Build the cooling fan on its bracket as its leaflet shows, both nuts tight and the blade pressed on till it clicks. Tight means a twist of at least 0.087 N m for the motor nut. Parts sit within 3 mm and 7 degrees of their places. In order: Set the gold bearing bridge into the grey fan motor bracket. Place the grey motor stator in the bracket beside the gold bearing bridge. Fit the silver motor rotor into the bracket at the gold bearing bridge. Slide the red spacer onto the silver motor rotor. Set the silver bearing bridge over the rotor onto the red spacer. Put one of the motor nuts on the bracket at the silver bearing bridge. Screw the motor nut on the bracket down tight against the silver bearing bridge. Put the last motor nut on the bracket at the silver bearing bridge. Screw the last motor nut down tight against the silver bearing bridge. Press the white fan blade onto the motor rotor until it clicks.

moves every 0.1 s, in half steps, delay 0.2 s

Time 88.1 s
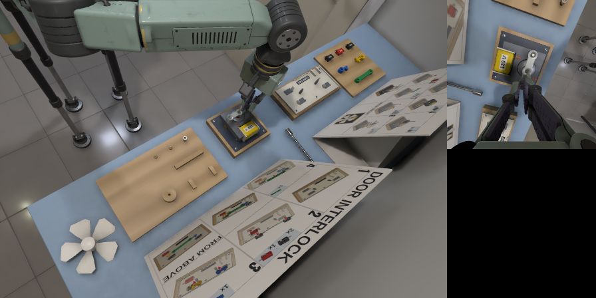C564 R537640348500600500426500567006e447587345

hold
hold
R500500500501498502510
R500500500501498502506
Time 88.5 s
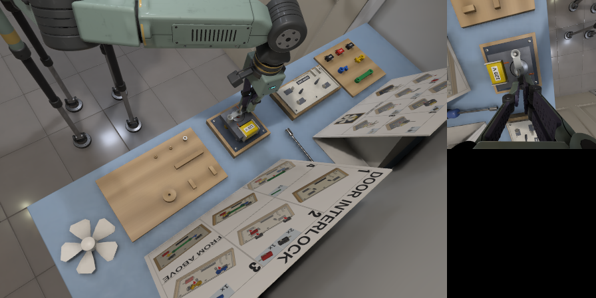C564 R537640348500600500458500591006e447585345

R500500500500500500500
hold
hold
hold
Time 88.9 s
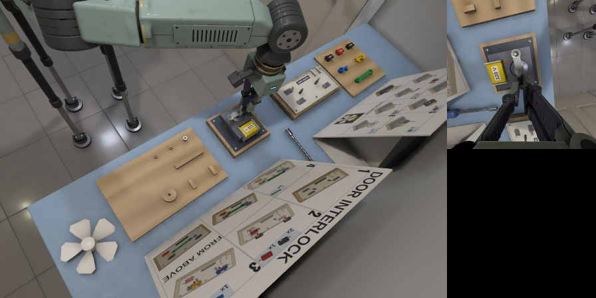C564 R537640348500600500457500590006e447585345

R500498500
R500492500
R500486500500492500500
R501490502500456500500
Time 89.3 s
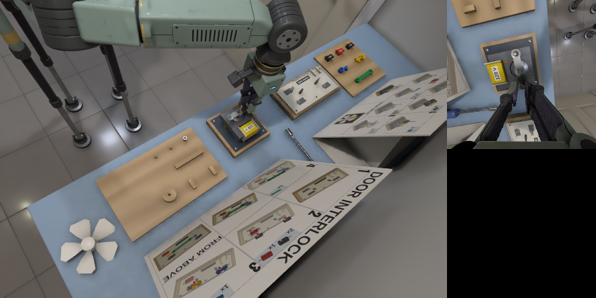C564 R537640348500600500457500590012e447585345

R503496503500414500500
R503500503500392500500
R503500503500388500500
R501500502500386500500
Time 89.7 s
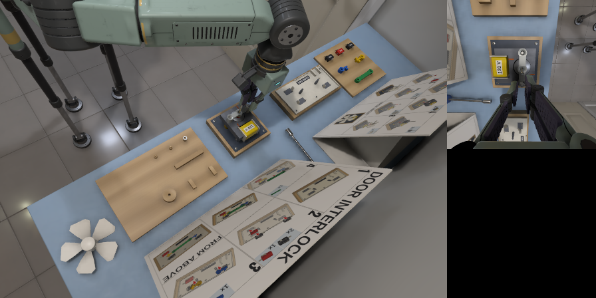C564 R537638349500600500432500574012e447586345

R501500502500390500500
R501500502500388500500
R501502502500390500500
R498502501500388500500
